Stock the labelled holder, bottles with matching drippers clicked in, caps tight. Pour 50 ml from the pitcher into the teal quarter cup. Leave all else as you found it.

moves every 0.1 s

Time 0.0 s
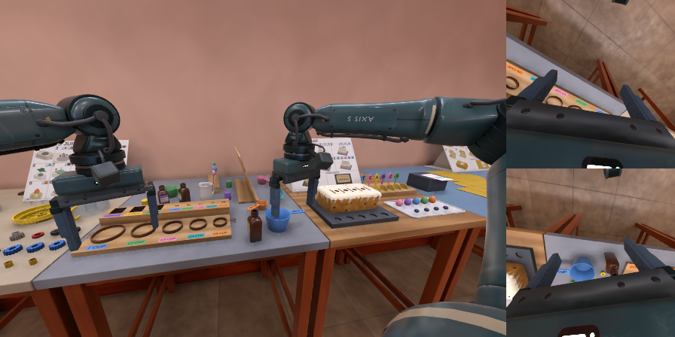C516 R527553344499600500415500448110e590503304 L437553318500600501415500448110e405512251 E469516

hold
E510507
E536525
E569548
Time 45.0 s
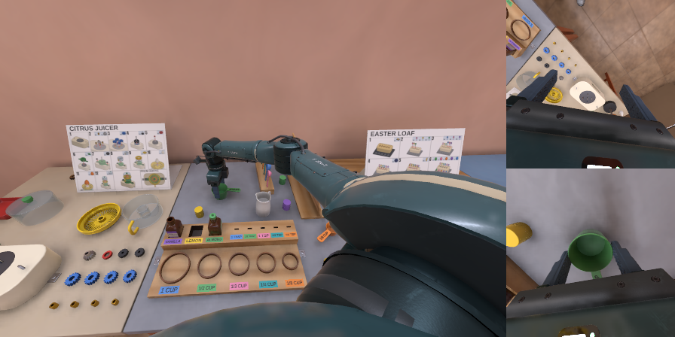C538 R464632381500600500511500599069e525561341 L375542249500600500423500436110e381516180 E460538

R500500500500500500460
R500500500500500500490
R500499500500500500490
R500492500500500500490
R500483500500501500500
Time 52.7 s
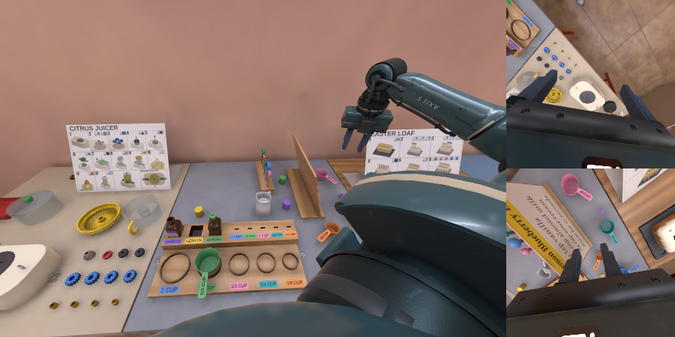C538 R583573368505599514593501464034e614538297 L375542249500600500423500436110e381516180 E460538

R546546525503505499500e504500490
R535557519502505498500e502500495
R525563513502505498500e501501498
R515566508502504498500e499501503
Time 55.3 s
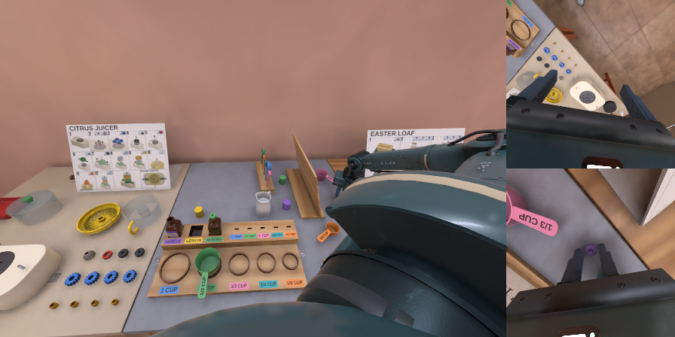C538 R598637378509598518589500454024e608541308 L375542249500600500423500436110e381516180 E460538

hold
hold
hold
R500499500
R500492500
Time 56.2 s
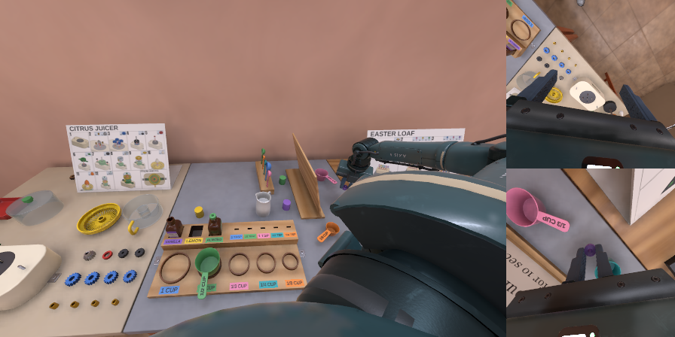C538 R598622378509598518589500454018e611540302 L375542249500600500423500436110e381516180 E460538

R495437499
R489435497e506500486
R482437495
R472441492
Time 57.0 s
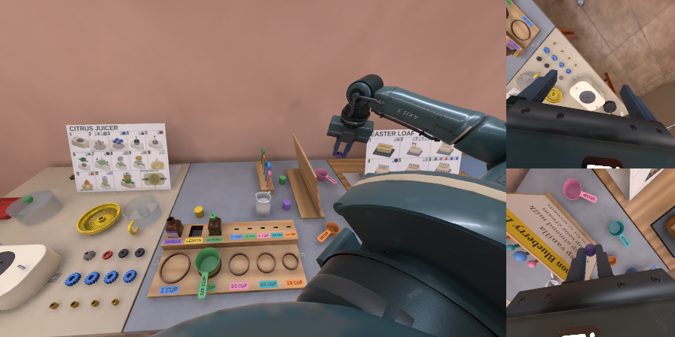C538 R572578370509598518589500454018e612538300 L375542249500600500423500436110e381516180 E460538

R437483481
R435488481
R435493480
R435496480
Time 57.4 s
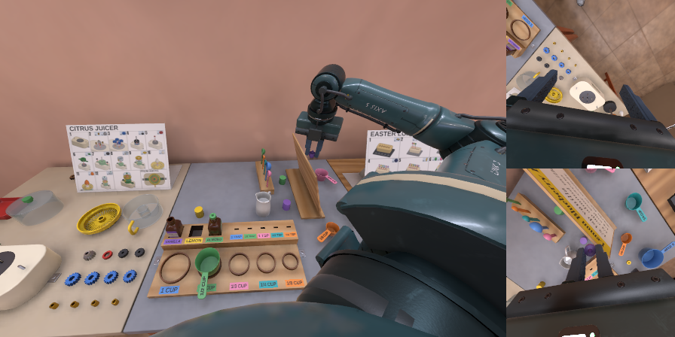C538 R544573361509598518589500454018e604539314 L375542249500600500423500436110e381516180 E460538

R435499480
R435501480
R435503481
R436505481e448499535 Le500500500
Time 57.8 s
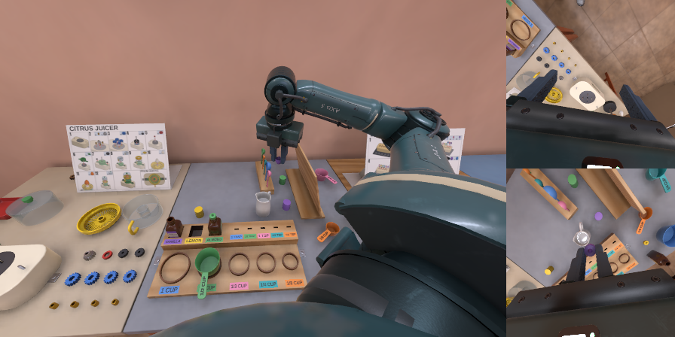C538 R517573353509598518589500454018e586540331 L375542249500600500423500436110e381516180 E460538

R436506480e445498531
R436507480500500501500e442493525
R436510480e442486519
R437511481e442485514
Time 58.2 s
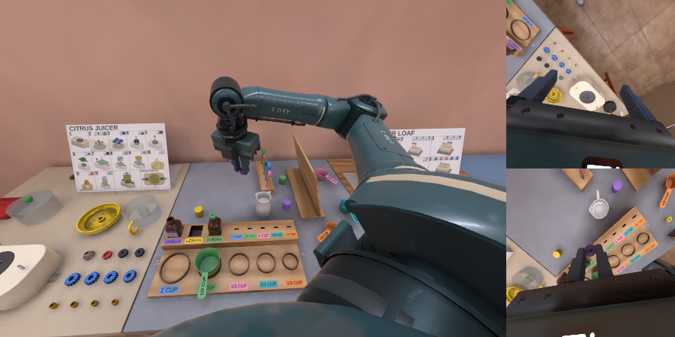C538 R489576344510598518589500454018e561536342 L375542249500600500423500436110e381515180 E460538

R438512481e440488509
R438515481e439493504
R438519481e439501499
R438521482e440506494
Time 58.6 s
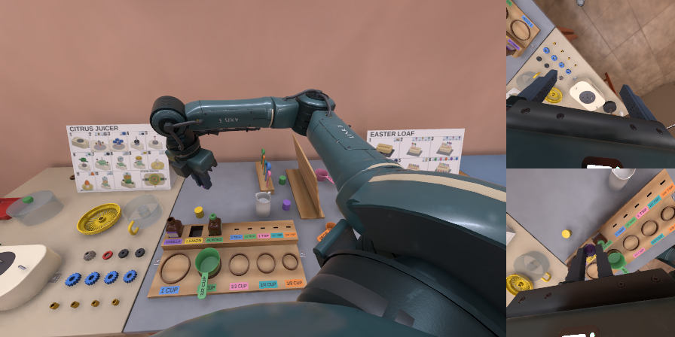C538 R463583336510598518589500454018e534535344 L375543249500600500423500436110e381516180 E460538

R440523482
R444527483
R450531485
R462532489
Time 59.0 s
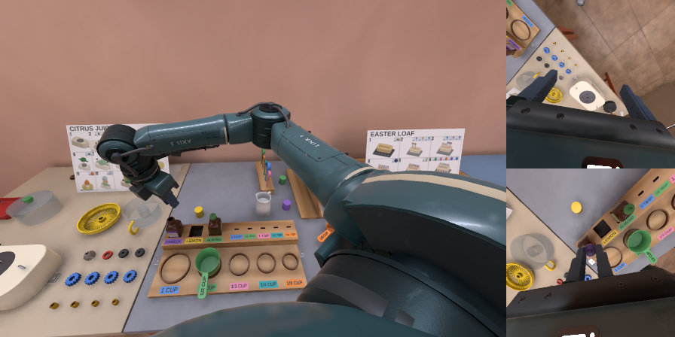C538 R440595329510598518589500454018e510539338 L375542249500600500423500436110e382516180 E460538

R473530492
R486525497499500501500
R494518500
R498509500
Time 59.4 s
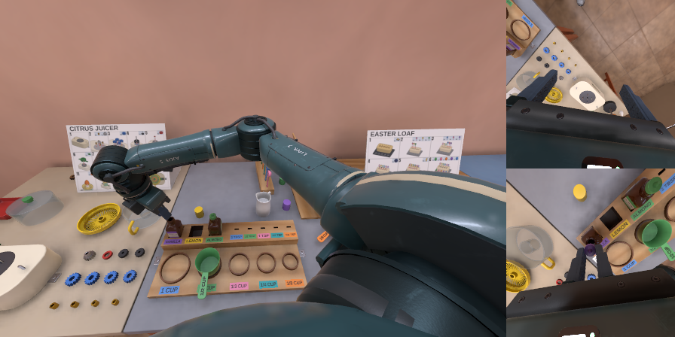C538 R435604328509598517589500454018e503545334 L375542249500600500423500436110e381516180 E460538

R500503500
hold
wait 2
R501501502
R503503503501500500500
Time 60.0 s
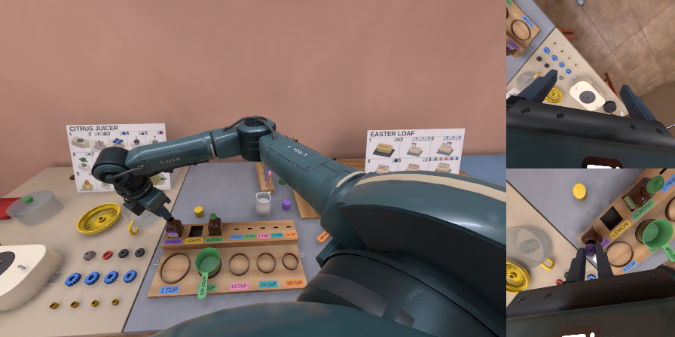C538 R435605328509598517589500454018e503545335 L375542249500600500423500436110e381516180 E460538

R504504503
R503504502
R501505501
R500506500
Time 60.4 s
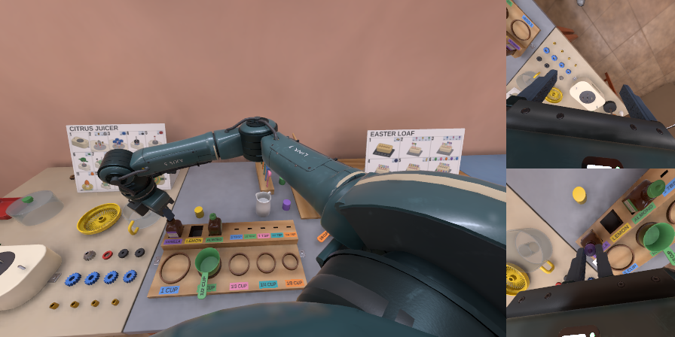C538 R436606329509598518589501454018e504546335 L375542249500600500423500436110e381516180 E460538

R500505500
R500503500
R500502500
R500503500
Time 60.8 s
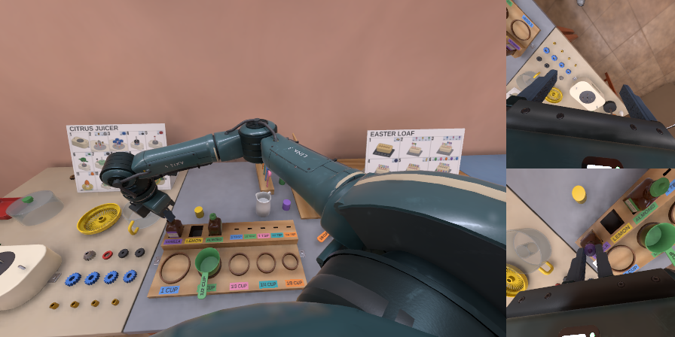C538 R436608329509598518589501454018e504547335 L375542249500600500423500436110e381516180 E460538

R500505500
R500500500
hold
hold
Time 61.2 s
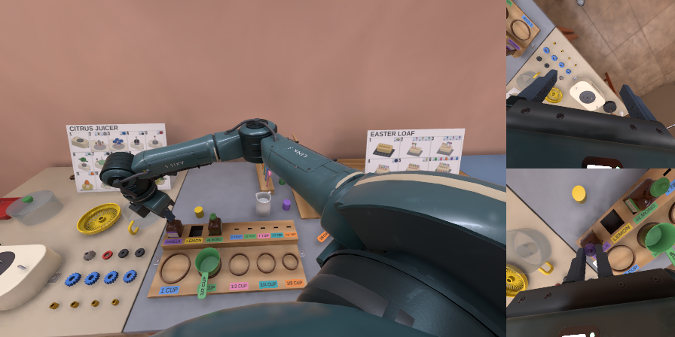C538 R436608329509598518589500454018e504547335 L375542249500600500423500436110e381516180 E460538

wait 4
R500502500
R500503500
R500505500
hold
hold
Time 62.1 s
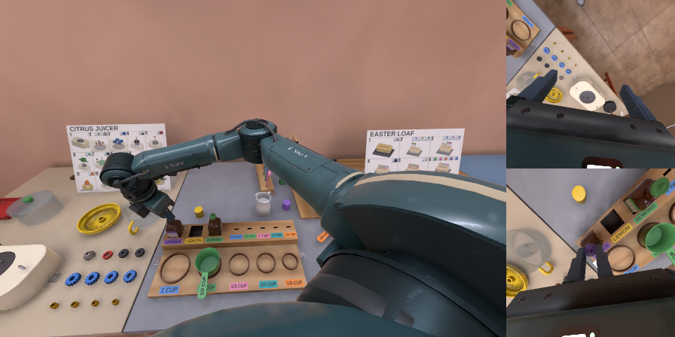C538 R436608329509598519589501454018e504547335 L375542249500600500423500436110e381516180 E460538

hold
R500504500
R501504500
R500504500
R499504500
hold
R499504501
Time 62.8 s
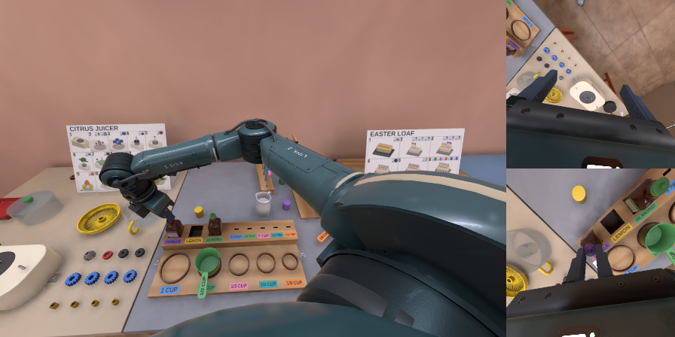C538 R436608329509598518589500454018e504547335 L375542249500600500423500436110e381516180 E460538

R500504501
R501504502
hold
R501504501
R502504500
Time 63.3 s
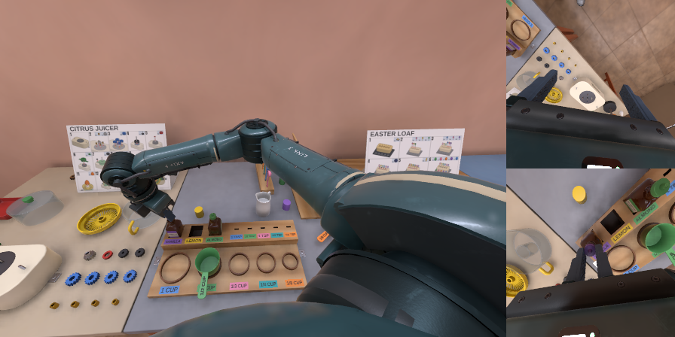C538 R436608329509598518589501454018e504547335 L375542249500600500423500436110e381516180 E460538

hold
R502504500
R501504499
R501504499
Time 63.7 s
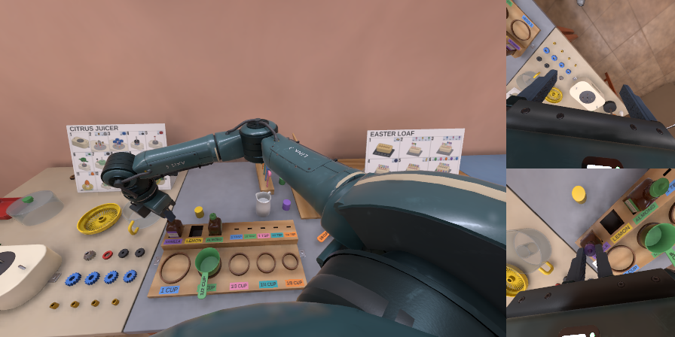C538 R436608329508598519589501454018e504547335 L375542249500600500423500436110e381516180 E460538

R501504498
R500504498
R499504499
R499504499
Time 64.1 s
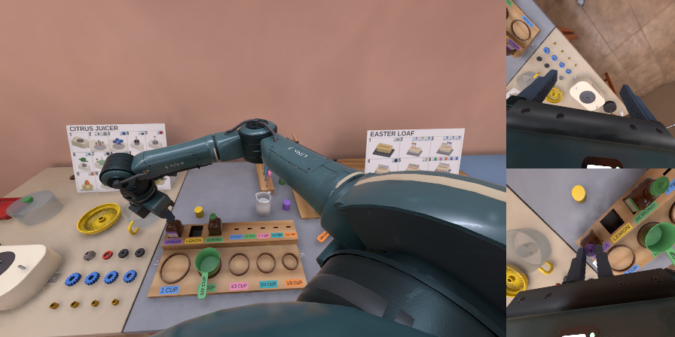C538 R436608329509598519589501454018e504547335 L375542249500600500423500436110e381516180 E460538

R499504499
R499504499
R500504500
hold
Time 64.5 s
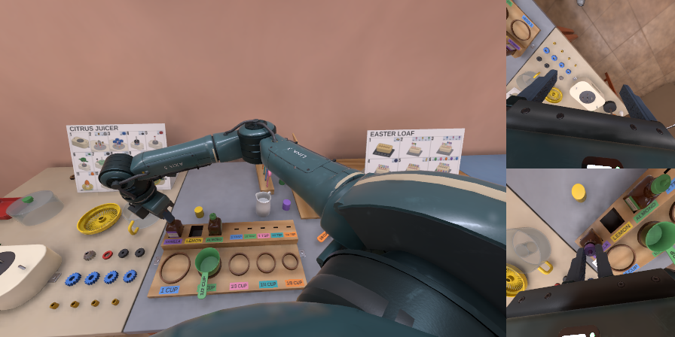C538 R435608328509598518589501454018e504547335 L375542249500600500423500436110e381516180 E460538

R501504501
hold
R500505501
R500503501
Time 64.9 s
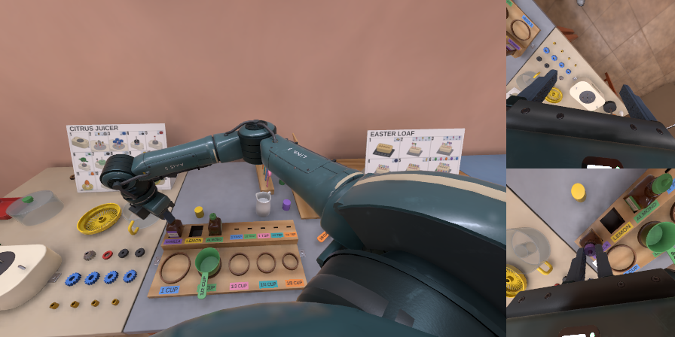C538 R435609329509598518589501454018e504547335 L375542249500600500423500436110e381516180 E460538

hold
R501504501
hold
R501505501
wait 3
R501504501
hold
R500504501
R500504502
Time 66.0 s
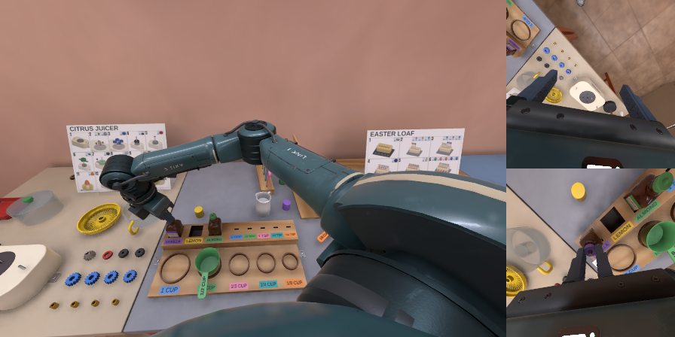C538 R435609328509598518589501454018e503548335 L375542249500600500423500436110e381516180 E460538

hold
R500504503
R501504503
R502504502
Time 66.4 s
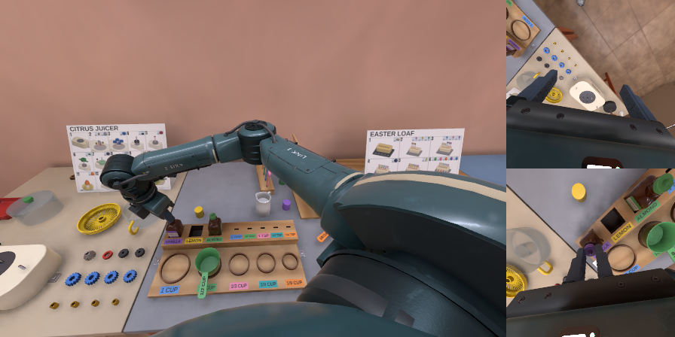C538 R435609329509598518589501454018e504547335 L375542249500600500423500436110e381516180 E460538

hold
R502504501
R502504500
R502504499
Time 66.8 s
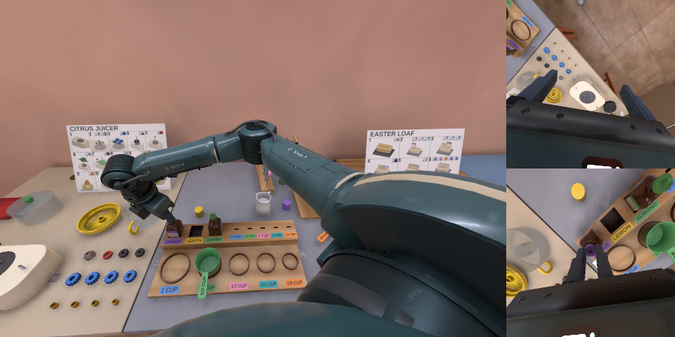C538 R436609328508598518589501454018e504547335 L375542249500600500423500436110e381516180 E460538

hold
hold
R500504499500500499500
hold
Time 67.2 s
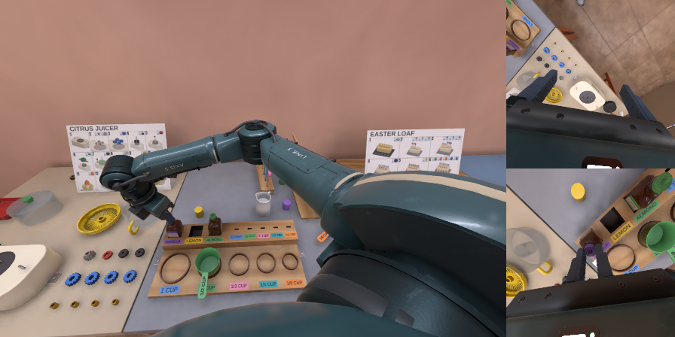C538 R435609328509598519589501454018e504547335 L375542249500600500423500436110e381516180 E460538

R499504499
hold
R499504500
hold
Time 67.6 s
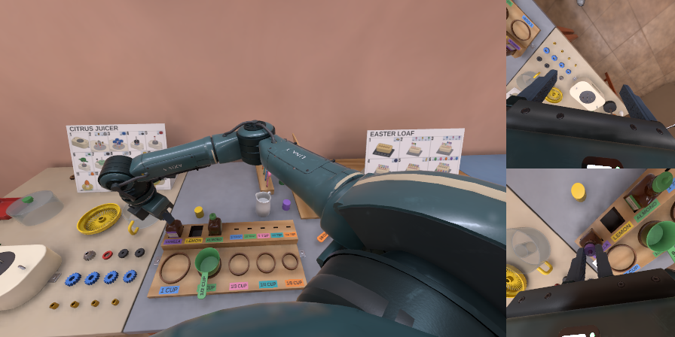C538 R435609328509598519589501454018e503547334 L375542249500600500423500436110e381516180 E460538

R498504501
hold
R499504501
R501504502
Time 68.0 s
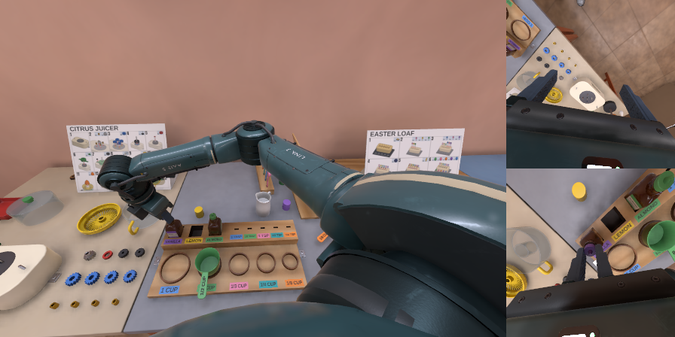C538 R435609328509598519589500454018e503547334 L375542249500600500423500436110e381516180 E460538

R501504503
R501504503
R502503503
R501503501
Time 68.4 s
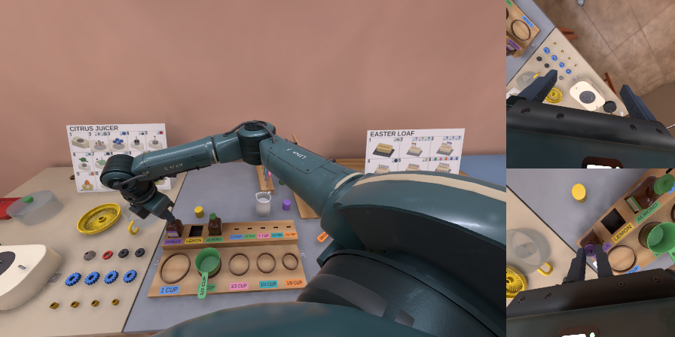C538 R435609329509598518589500454018e503548335 L375542249500600500423500436110e381516180 E460538

R499503500
R499504500
hold
R500504500
R500505501
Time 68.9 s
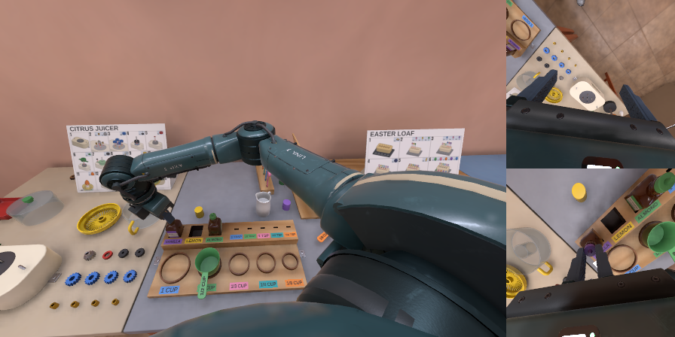C538 R435610329509598518589500454018e503548335 L375542249500600500423500436110e381516180 E460538

hold
R501504501
hold
hold
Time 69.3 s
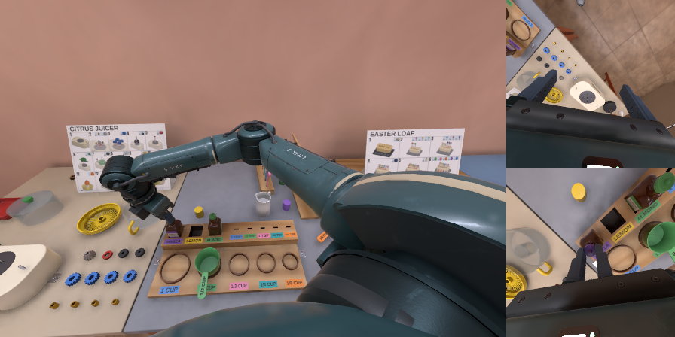C538 R435610329509598518589500454018e503548335 L375542249500600500423500436110e381516180 E460538

R500504500
R500500500
hold
hold
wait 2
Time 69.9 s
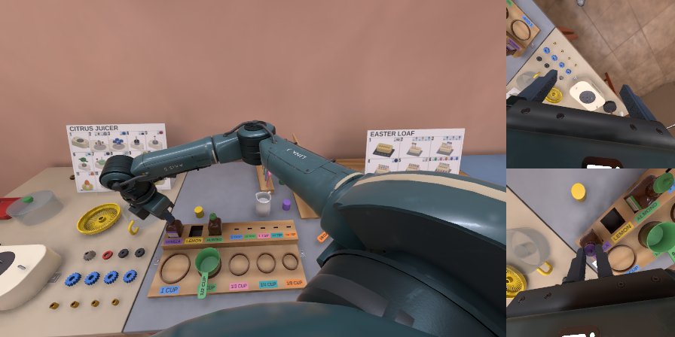C538 R435610329509598518589500454018e503548335 L375542249500600500423500436110e381516180 E460538

R499502501
R499505501
R500507500
R500509500
R500511500
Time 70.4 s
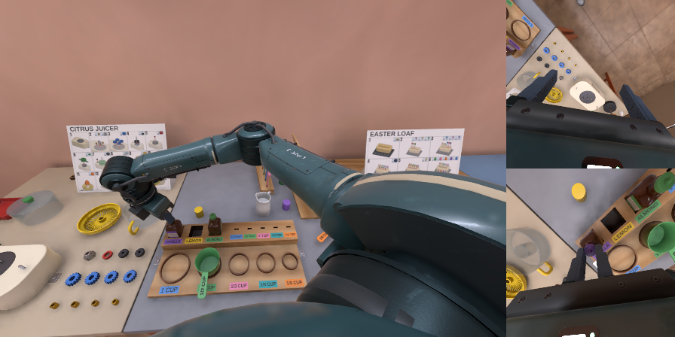C538 R435610329509598519589501454018e503548335 L375542249500600500423500436110e381516180 E460538

R500512501
hold
R500512500
hold
hold
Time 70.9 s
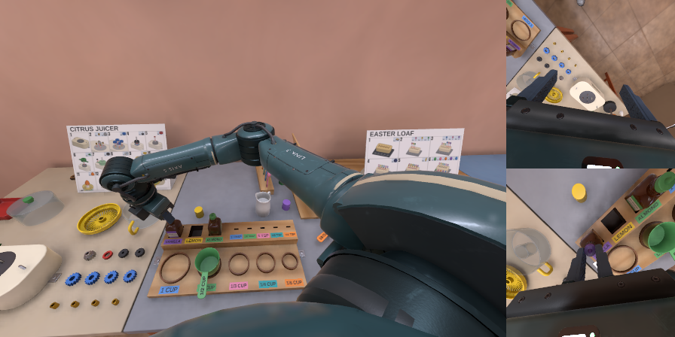C538 R435610329509598519589501454018e502548335 L375542249500600500423500436110e381516180 E460538

R500507500499500500512
R500501500500500500500
R499489500
R501479500500499501516
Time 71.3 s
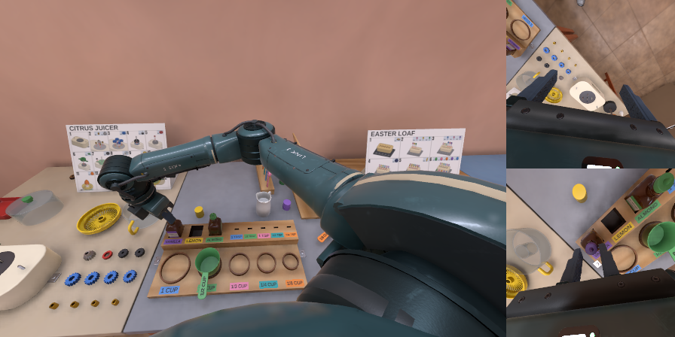C538 R435608328509598519589501454035e503547334 L375542249500600500423500436110e382516180 E460538

R514474504499495501500
R529474510498489501500
R544478516497481501500
R554483520496474501500
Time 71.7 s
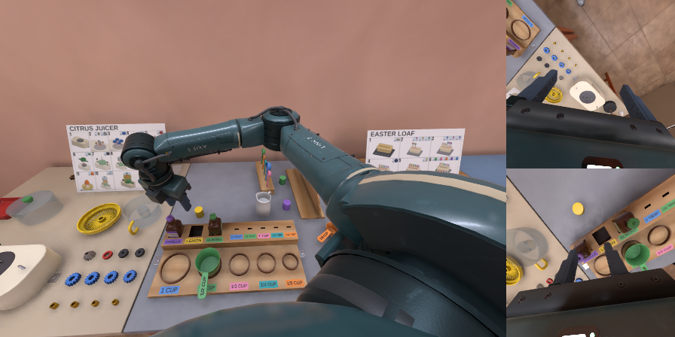C538 R449598333504598518596501473046e517542341 L375542249500600500423500436110e382516180 E460538

R559489521494468501500
R560494521493463500500
R561498521494460499500
R561502520494459498500
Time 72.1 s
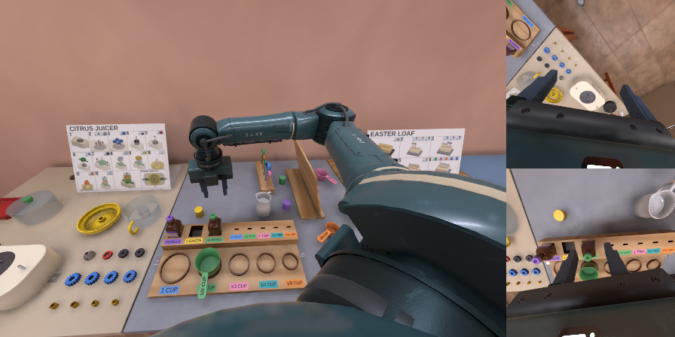C538 R475596342497600509596501527046e548541345 L375542249500600500423500436110e381516180 E460538

R559505519493458497500
R558509519494457496500
R559514520495457495500
R559518520496457494500
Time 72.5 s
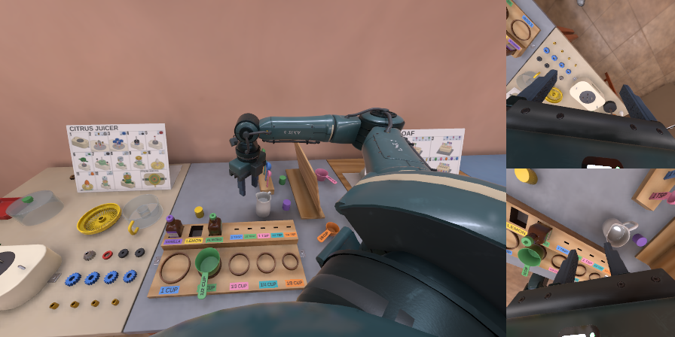C538 R500600351500600499562501578046e572543339 L375542249500600500423500436110e381516180 E460538

R558523520496459493500
R556529519497462493500
R552533518499467494500
R546535517500472496500
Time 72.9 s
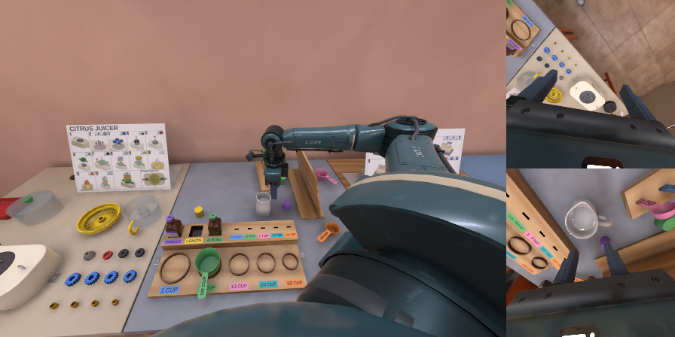C538 R523613359510599498515500599046e585544332 L375542249500600500423500436110e381516180 E460538

R537532514500480497500
R528527510500486498500
R519520507500491498500
R512513505
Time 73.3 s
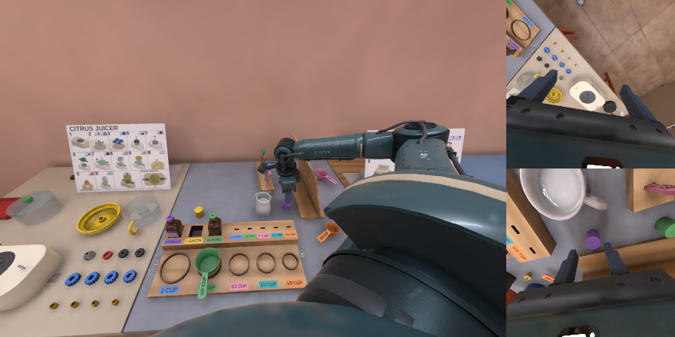C538 R534624363514599500496500600046e589546329 L375542249500600500423500436110e381516180 E460538

R505506502500498500500
hold
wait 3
R500500500
R500504501
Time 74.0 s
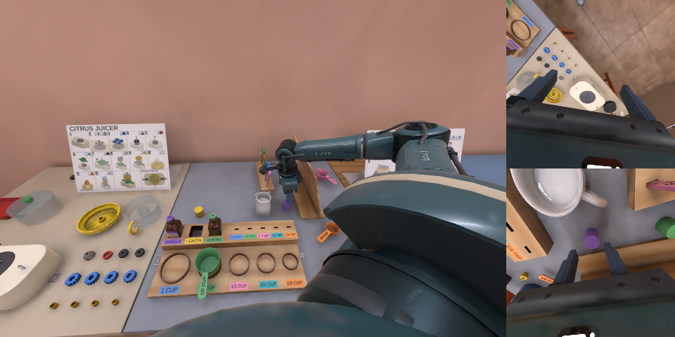C538 R535625363514599500495500600046e590546328 L375542249500600500423500436110e381516180 E460538

R499510502
R499518502501501499500e493500506
R501524502e493502505
R501522502
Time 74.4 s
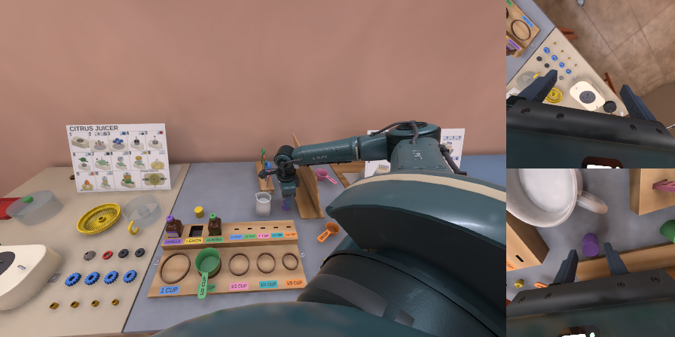C538 R535631364514599501496499600046e587546330 L375542249500600500423500436110e381516180 E460538

R502518499
R501510500
R500504500
hold
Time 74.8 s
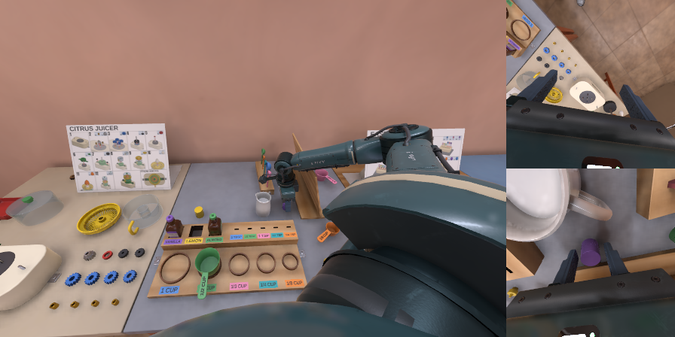C538 R535636364515599501496499600046e586548331 L375542249500600500423500436110e381516180 E460538

hold
R500500500500500500460
R500500500500500500460
R500500500500500500460
R500500500500500500464
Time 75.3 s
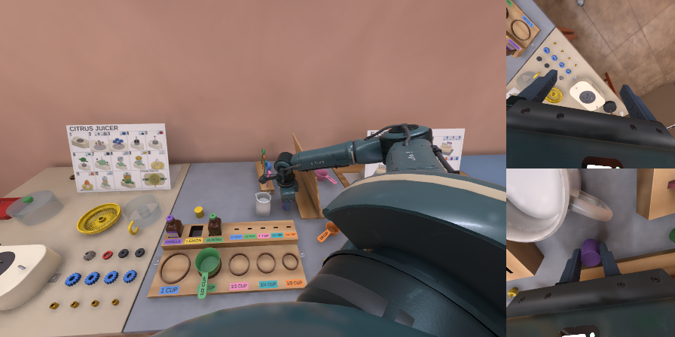C538 R535636364515599501496499600031e586548331 L375542249500600500423500436110e381516180 E460538

hold
hold
R500499500
R500492500
R500482500
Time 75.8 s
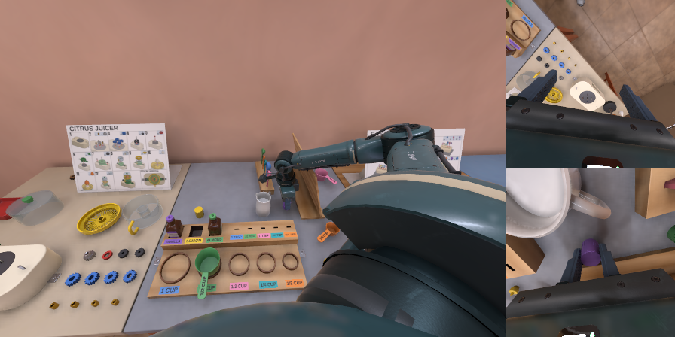C538 R535634364514599501496499600030e586548330 L375542249500600500423500436110e381516180 E460538

R499467500
R496455499
R485448495
R472448490
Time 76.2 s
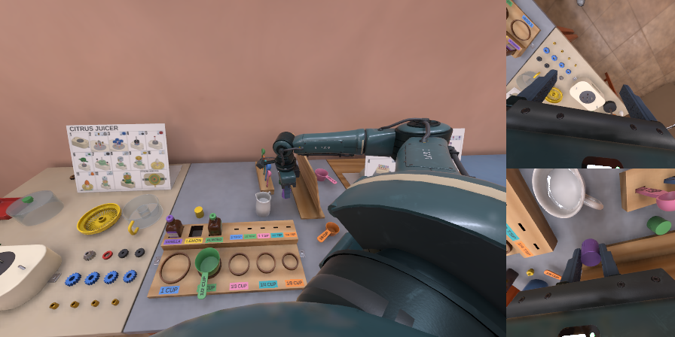C538 R531615363514599502496499600030e589544329 L375542249500600500423500436110e381516180 E460538

R456457485499499500500
R446469481e466495523
R439479478e455495526
R437485477
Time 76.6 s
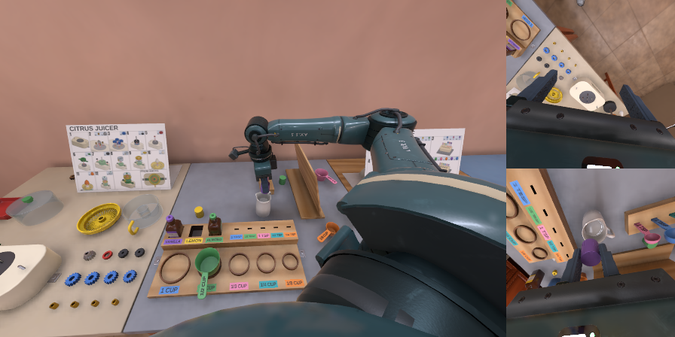C538 R508602354514599501495500600030e576542337 L375542249500600500423500436110e381516180 E460538

R437489477
R437492477
R436493477
R436494477
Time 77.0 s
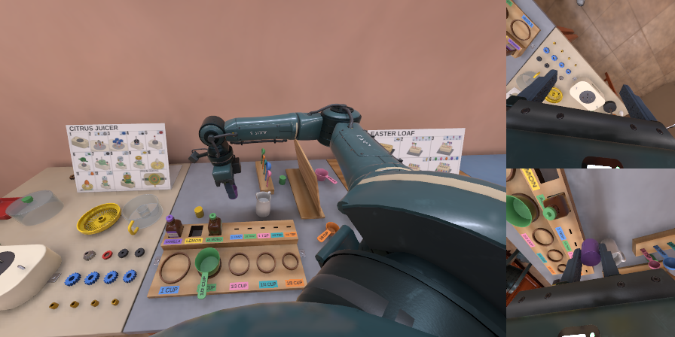C538 R481598344515599501495500600030e551542344 L375542249500600500423500436110e381516180 E460538

R436495477500500501500e439496502
R437496477
R438497478
R442499479
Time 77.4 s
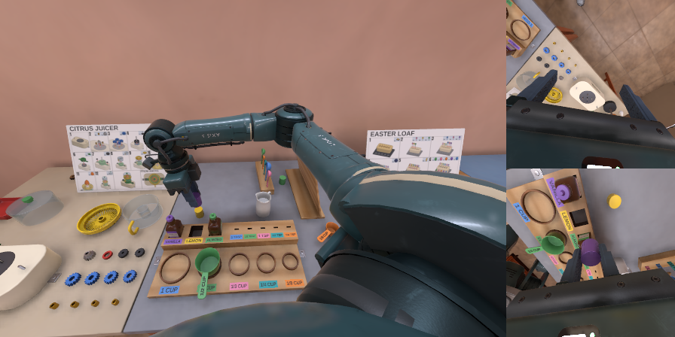C538 R454597335515599501495500600030e524541343 L375542249500600500423500436110e381516180 E460538

R450501482
R461504486
R475507491
R486509496
